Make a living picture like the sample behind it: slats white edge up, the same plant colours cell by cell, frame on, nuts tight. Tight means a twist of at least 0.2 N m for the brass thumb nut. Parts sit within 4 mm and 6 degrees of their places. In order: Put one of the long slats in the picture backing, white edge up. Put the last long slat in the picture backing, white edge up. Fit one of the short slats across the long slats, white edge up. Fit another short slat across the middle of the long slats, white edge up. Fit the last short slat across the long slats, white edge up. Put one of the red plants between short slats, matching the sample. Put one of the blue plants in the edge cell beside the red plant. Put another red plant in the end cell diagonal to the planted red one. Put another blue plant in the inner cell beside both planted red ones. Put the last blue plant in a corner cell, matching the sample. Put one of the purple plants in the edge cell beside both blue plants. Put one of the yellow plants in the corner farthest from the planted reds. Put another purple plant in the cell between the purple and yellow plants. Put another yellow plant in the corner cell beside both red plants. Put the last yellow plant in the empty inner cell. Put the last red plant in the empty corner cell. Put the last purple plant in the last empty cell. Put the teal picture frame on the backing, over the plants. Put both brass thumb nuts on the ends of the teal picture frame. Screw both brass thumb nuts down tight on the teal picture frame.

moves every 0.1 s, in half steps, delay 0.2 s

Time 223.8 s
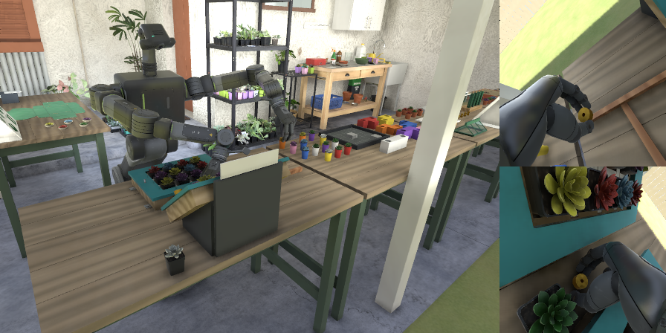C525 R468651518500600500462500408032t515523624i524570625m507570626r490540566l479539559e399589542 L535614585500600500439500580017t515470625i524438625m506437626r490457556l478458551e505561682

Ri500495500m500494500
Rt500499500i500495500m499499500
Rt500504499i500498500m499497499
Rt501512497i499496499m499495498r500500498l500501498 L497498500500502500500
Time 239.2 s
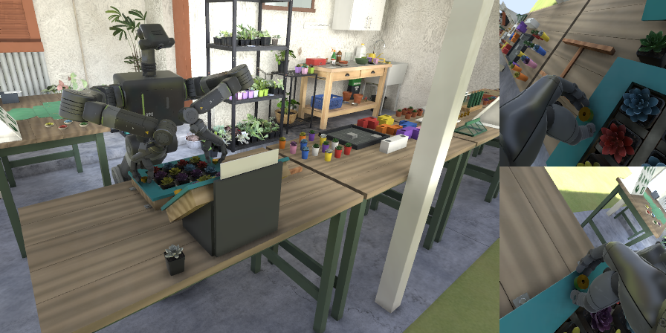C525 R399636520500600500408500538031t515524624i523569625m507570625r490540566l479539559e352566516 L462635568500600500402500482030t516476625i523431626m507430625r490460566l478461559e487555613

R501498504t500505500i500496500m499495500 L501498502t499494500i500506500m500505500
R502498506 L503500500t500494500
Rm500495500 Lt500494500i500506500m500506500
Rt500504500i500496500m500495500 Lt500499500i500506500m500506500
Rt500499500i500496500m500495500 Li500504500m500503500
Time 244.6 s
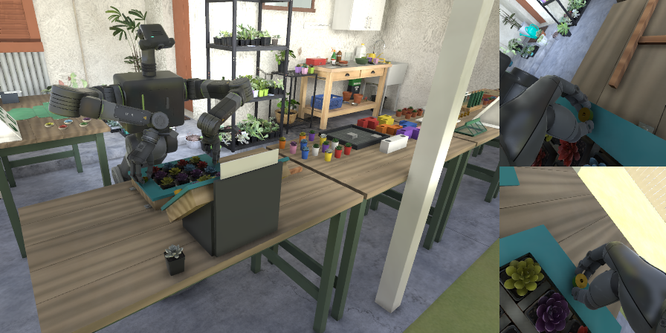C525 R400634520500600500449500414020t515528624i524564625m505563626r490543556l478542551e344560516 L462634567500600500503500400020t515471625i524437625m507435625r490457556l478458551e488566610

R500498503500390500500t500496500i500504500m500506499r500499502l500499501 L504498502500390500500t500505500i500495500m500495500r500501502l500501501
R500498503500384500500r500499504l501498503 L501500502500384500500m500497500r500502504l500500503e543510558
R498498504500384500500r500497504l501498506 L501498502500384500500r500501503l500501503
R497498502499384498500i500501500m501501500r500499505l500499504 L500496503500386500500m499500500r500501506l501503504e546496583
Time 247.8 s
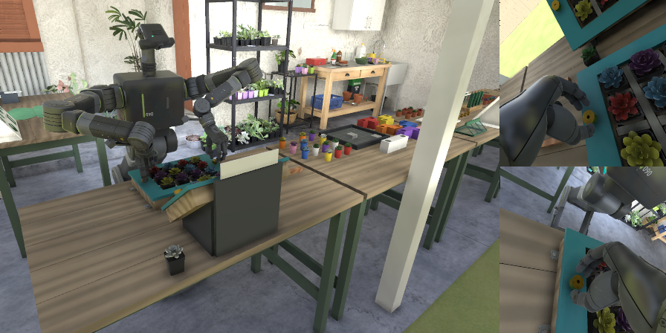C525 R400633520501600500464500593030t515524624i524569625m507569625r490540566l478539560e339575514 L463632567499600499419500559030t514476625i524431625m506430625r490460566l478461559e496550630

R498504501498412501500 L497506502503412500500
R500516503498456501500 L497516502503454500500
R500518503500488500500 L500518503
L500512503
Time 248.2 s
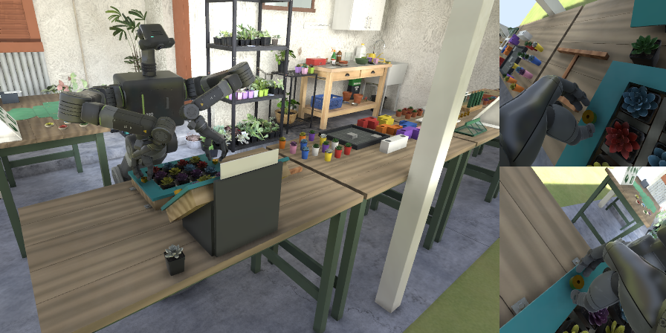C525 R400634520500600500408500540030t515524624i524569625m507569625r490540566l478539560e351568515 L462633567500600500401500484030t514476625i524431625m506430625r490460566l478461559e487554613

hold
hold
Rt500501500 Lt501498500i500501500m500501500
R498500501t500505500i500496500m500495500 Lt501494500i500505500m500505500
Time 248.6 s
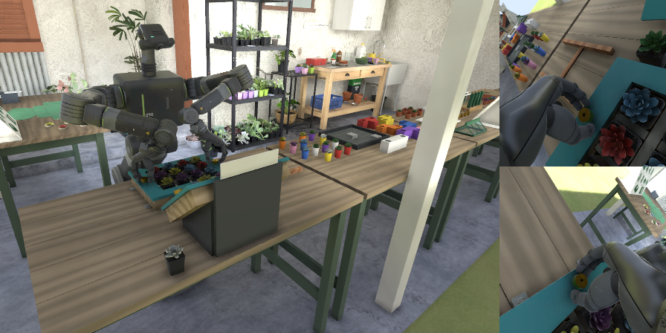C525 R400636520500600500408500538030t515524624i524569625m507569625r490540566l478539560e352569515 L462636567500600500402500482030t514476625i524431625m506430625r490460566l478461559e487555612

hold
Rt500505500i500496500m500495500 L500498503498500501500t500494500i500505500m500505500
Rt500505500i500496500m500495500 Lt500500499i500506500m500505500
Rt500499500i500496500m500495500 Lm500505500
Ri500496500m500501500 Lt500495499i499502499m500502499
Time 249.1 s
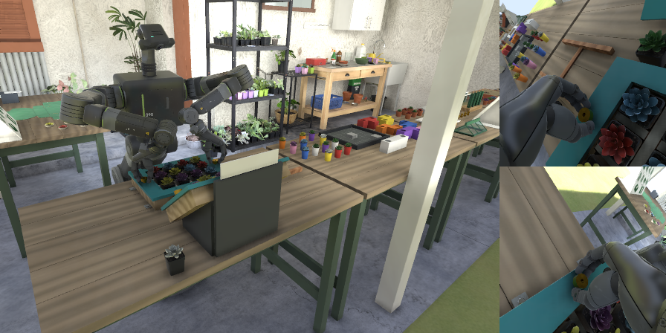C525 R400636520500600500408500539021t515528625i524565625m507564625r490540566l478539560e352569515 L462636568500600500402500483020t515471625i524436626m506435626r490460566l478461559e487555613

Rt501506499i499499500m500498499 Lt501487498i499503499m500503498r500500498l501500499
R500498503500508500500t501513497i499496499m499495498r500500498l501500498 L498498501500508500500t501481496i498506498m500506497r500500497l501500497
R500498503500544500500t501515496i499495498m499494497r500500497e489502499 L500498503500544500500t501480494i498508497m500508496e509486521
R500498503500586500500i499494498m500494498l501501497 L501498502499586498500i498510497m500509496r500500497l501500497
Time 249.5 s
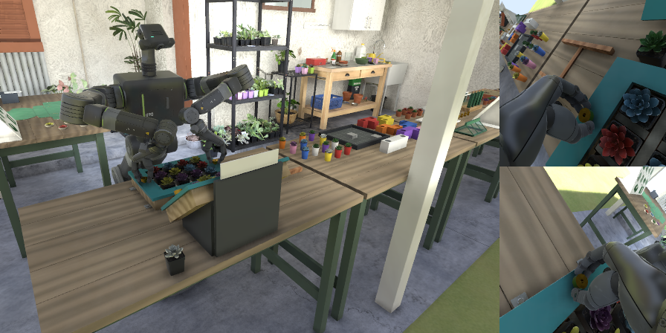C525 R400636520500600500408500539021t515528625i524563626m507564625r490540566l478539560e352569515 L462636568500600500402500483019t515471625i524438626m506437626r490460566l479461559e487555613

R498498501499610498500t502514496i499493498m500494498r500500497e448508493 L501498502499610498500r500500497l501499497e538478567
R498498501500618500500t503516496r500500497l501501497 L501498502499618498500i499509497
R500496503500616500500t503517495i499492497m500493497e422506496 L501498502500616500500r500500497l500500498e550492598
R500498503502618499500t503518494m500492497r500500497l500500498 L501498502500618500500l500500498
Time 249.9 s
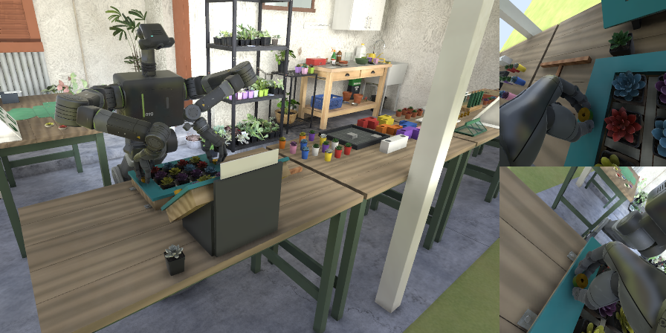C525 R400636520500600500437500577018t514530624i524563625m506562625r490540563l479540557e346570515 L462636567500600500405500531017t515470625i523438625m506437625r490460562l479461555e492552620

R498498501500618497500i498492497l500500498e400498506 L501498502500618500500r500499497e541502606
R498496501502614499500r500501497l500500498 L500498503497614500500e525494592
R500496503500598500500 L500498503497598500500l500499499
R500496503500582500500t504518495r500501498l500501498 L500498503498582501500r499499498
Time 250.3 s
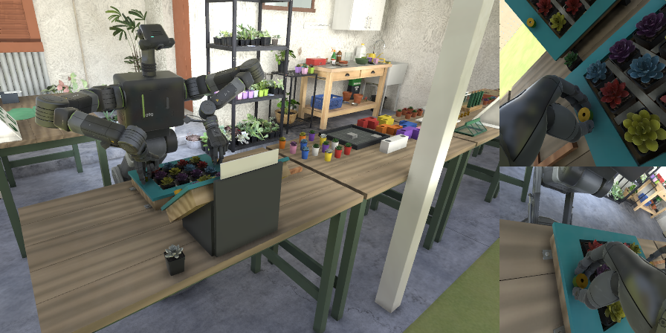C525 R400636520500600500513500599017t514530624i524563625m507562625r490540559l479540554e329571514 L462636568500600501457499590017t515470625i524439625m506437625r491460559l479460553e501551640

R500496503499570498500 L500500503501572502500e477446500
R500496503500558497500 L500498503500560500500
R500496503500546497500r499501499l500501499 L501498502497544500500r500499499l500499499e475458482
R500496503500536500500 L502498499497534500500e507508505
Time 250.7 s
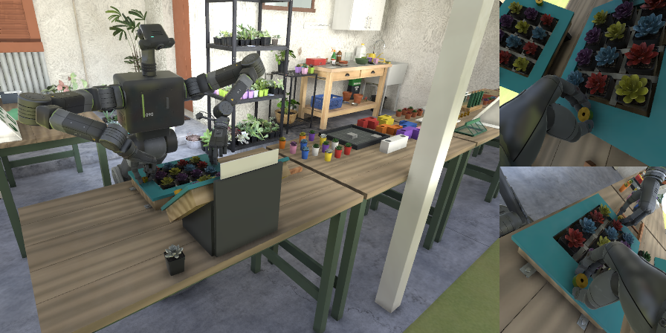C525 R400636520499600500567501574017t514530624i523563625m506562625r490541557l478541552e314571518 L462636568500600501517499599017t515469624i524438625m506437625r490458557l479459552e500545648

R500496503500532500500e479488509 L500498500498532501500
R500496503500532500500 L500498500500534500500
R500496503499532498500 L501498502500534500500e538582528
R500496503500532500500e483484508 L500498503500534500500
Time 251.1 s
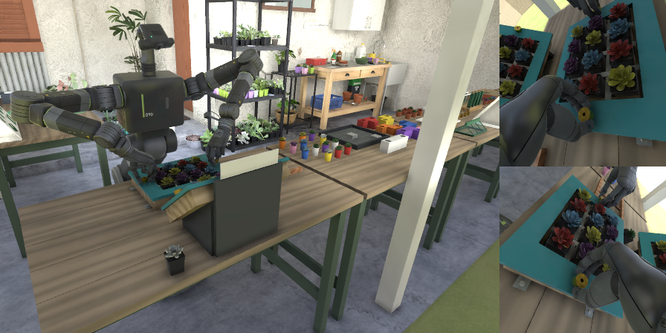C525 R400636520500600500587500550017t514530624i523563625m506562625r490542556l478542551e307569520 L462636568500600500545500589017t516470624i524438625m506437625r490457556l478458551e501547649

R500498503500540500500 L501498502500540500500e526578513
R500498503498552501500 L500498500500552500500e520588499
R500496503500562500500 L500496503498562501500e515594490
R500496503500564500500e483492508 L500496503498566501500
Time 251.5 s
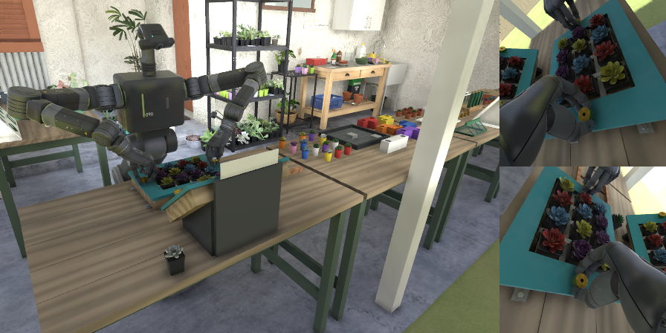C525 R400637520500600500597500525017t514530624i523563625m506562625r490542556l478542551e303566522 L462636568500600500567500574017t516470624i524438625m506437625r490457556l478458551e507563651

R498498504500568500500e484518502 L500498503500570500500
R498498504500570500500e492534499 L498498501499572498500e495512468
R500498503500572500500 L498498501499570498500e489524448
R500498503500578500500 L498498501500578500500
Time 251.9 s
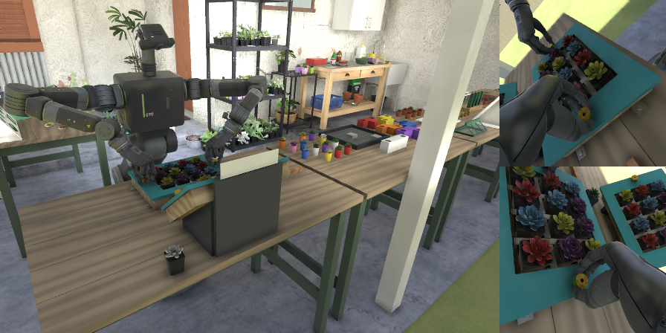C525 R400636520500600500598500480017t514531624i523563625m506562625r490542556l478542551e300568524 L462636568500600500593500536017t516469624i524438625m506437625r490457556l478458551e507572645

R501496502500588500500 L501498502502588499500
R501496502500600500500 L501498502500598500500e467504414
R501498502500610500500 L500498503499606498500
R501498502498614501500e622492467 L500498503499614498500e454484414
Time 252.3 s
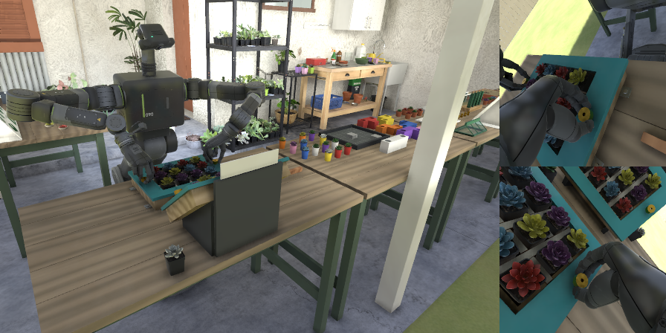C525 R400636521500600501573500431017t514531624i523563625m506562625r490542556l478542551e308569520 L462636568500600500598500481017t516469624i524438625m506437625r490457556l478458551e502576631

R501496502498618501500 L500498503502616499500
R501496502498618501500e627500483 L500496503502618499500e451482429
R500498503500618503500e619484495 L498498501500616497500e454468442
R500496503500602503500e599464505 L500496503499600498500e463462457
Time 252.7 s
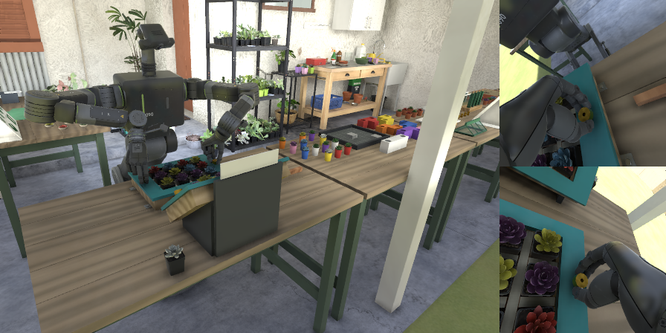C525 R400636521501600500503500400017t514531625i523563625m506562625r490542556l478542551e331569515 L462636567499600500557500418017t516470624i524438625m506437625r490457556l478458551e493574615

R500496503500560503500 L500496503502558499500
R500496503500522503500 L500496503500520500500
hold
L500496503499500498500
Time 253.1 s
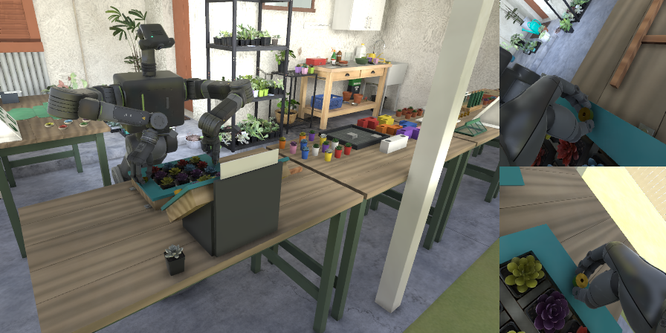C525 R400636521501600500449500414017t514531625i523563625m506562625r490542556l478542551e344564515 L462636567499600500504500400017t516469624i524438625m506437625r490457556l478458551e488569609

hold
hold
hold
R498494501 L501496504
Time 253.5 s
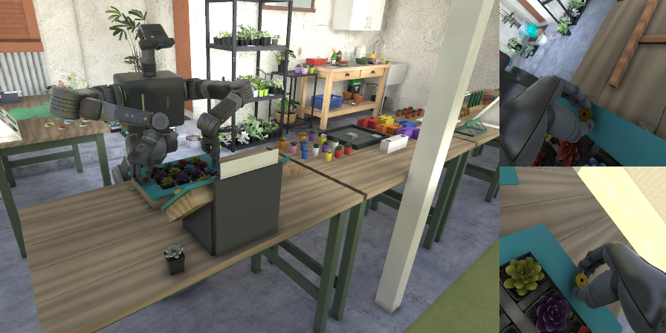C525 R400636521500600500449500414017t514530625i523563625m506562625r490542556l478542551e344564515 L462636567500600500504500400017t516470624i524438625m506437625r490457556l478458551e488569610

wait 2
Rt503516495i499493498m499493497r500501500 L501494504t500484496i499507498m500507498
R498490501t501507498i500497499m500497499 L501490504t500493498i499503499m500503499
R498482501t500499500i500501500m500501500r500499500e501478504 L501482504t500501500i500499500m500499500
R500476503499492498500t500499500r500499500e495464507 L500476503500492500500
R500480503499456498500t500499500i500502500m500503500e471462505 L500480503498456501500t500501500i500498500m500498500
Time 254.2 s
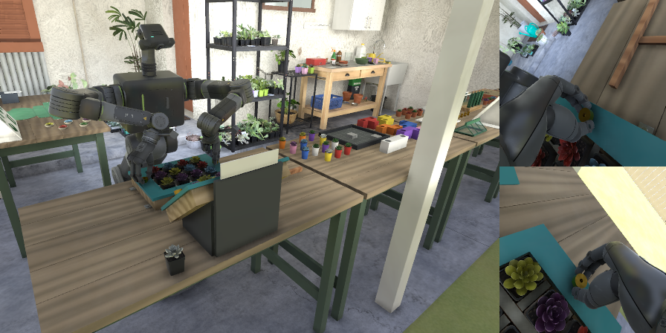C525 R400636521500600500449500414018t515529625i524563625m506562625r490543556l478542551e344564515 L462635568500600500504500400018t515471625i524438625m506437626r490457556l478458551e488569610

R500492503500414500500t500499500i500503500m500502500e433486502 L500492503498414501500t500502500i500497500m500498500e524506527
R498498501501390502500t500495500i500505500m500505500r500500501l500499501 L501500502500390500500t500505500i500494500m500495500r500502503l500501501e536512545
R501498502500384500500m500505500r500498503 L500498500500384500500r500502506l501502505
R500498503500384500500i500502500r500499506l501498505 L500498503500384500500r500501505l500501504e546502573
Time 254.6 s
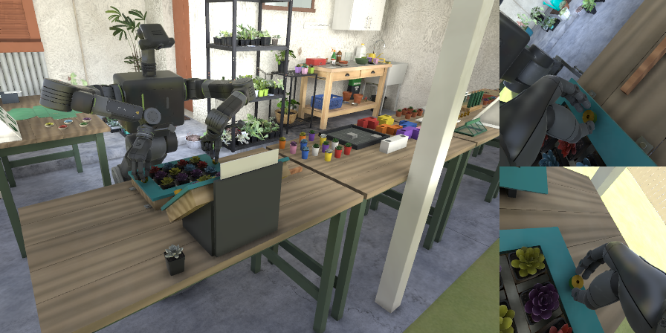C525 R400633520500600500495500400024t514527625i524567625m506565625r490542556l478542551e333558516 L462633568500600500551499414024t515473625i524435625m506433625r490458556l478459551e493569615

R498498504499384498500t501499499r500499504l501499503 L500500503500384503500r500500503l500501503
R498496504499392498500r500500503l501499506 L500498503498394501500r500500502l500500502e539494581
R498498501499402498500t501501500r500500502 L500498503498402501500r500500502
R500498500500412500500r500500502l500499504e445504524 L500498503498412501500r500500502l500500502e525486572
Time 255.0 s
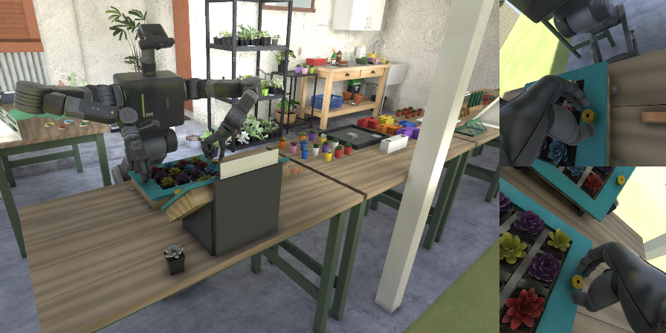C525 R400633521500600500561500421030t515524624i524569625m506569625r490540561l478540555e314561519 L462633568500600500594500467030t515476625i524431625m506431625r490459561l478460555e500569627

R500498500502422499500r500500502l500500502 L501498502498422501500r500500502
R500496500502430499500r500500502 L501498502498430501500r500500502l500500502
R500498500500430500500r500500502 L500498503500432500500r500500502e510478554
R500498500499432498500e499526496 L500498503500432500500
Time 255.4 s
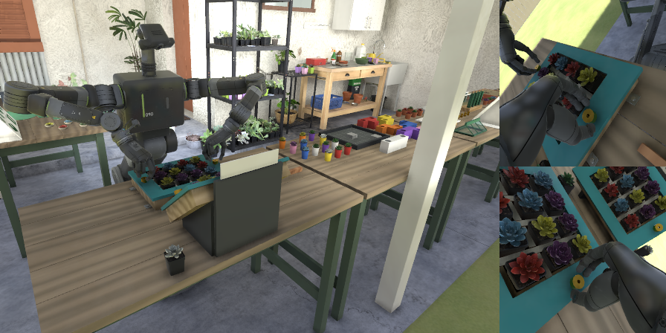C525 R400633521500600500597501474030t515525625i524569625m506569625r490540564l478539559e301563524 L462633568500600500595500531030t515476625i524431625m506431625r490459564l478460558e506566644

R500498500499430498500e502544493 L500498503500430500500l501500501
R498498501500430500500e508548488 L498498501498430501500
R500498503500436500500e517540486 L498498501498438501500
R501498504500446500500 L498498501500448500500l500501501
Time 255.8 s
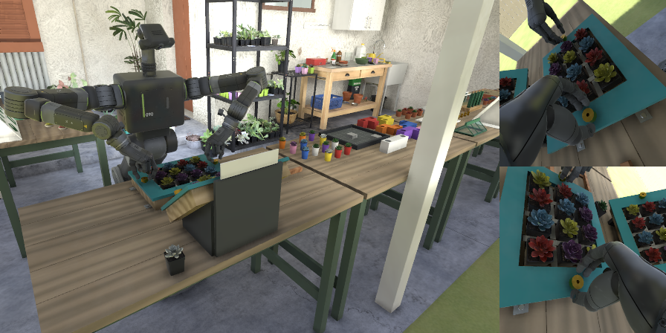C525 R400633520500600500599500515029t515525625i524569625m506569625r490540566l478539560e301567523 L462633568500600500574500567030t515476625i524431625m506431625r490459565l478460559e506561651

R500498503500454500500 L498498501500454500500
R500496503500456500500 L498496501500456500500
R498498501500456500500 L500496503500458500500e469438481
R500498503500452500500 L498498504500454500500e488480492
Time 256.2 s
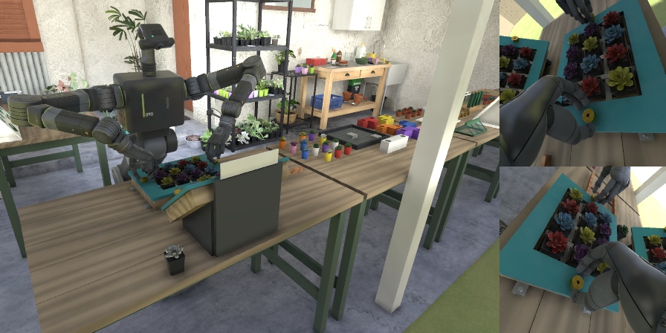C525 R400633521500600500587500550029t515525625i524569625m506569625r490540566l478539560e305573521 L462633568500600500545500589030t515476625i524431625m506431625r490459566l479461560e503549652

R500498503499448498500 L498500504500448500500e516530510
R500498503500444500500 L501498502500442500500e530566512
R501498502498442501500 L504496499500440500500e527570502
R501498502498430501500 L503496500498428501500e519566485
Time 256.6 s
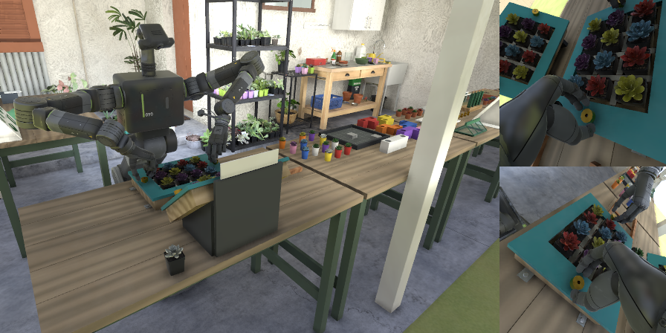C525 R399633521501600500565500576029t515525625i524569625m506569625r490540566l478539560e312574518 L462633568500600500514500599030t515476625i524431625m506431625r490459566l478461560e500544650

R500500503498410501500 L498498501498408501500e507552451
R498498501500394500500 L498498501500392500500
R501494502500384500500e599490493 L499494498499384498500e469498387
R497502502498382501500e596494495 L498502501502382499500
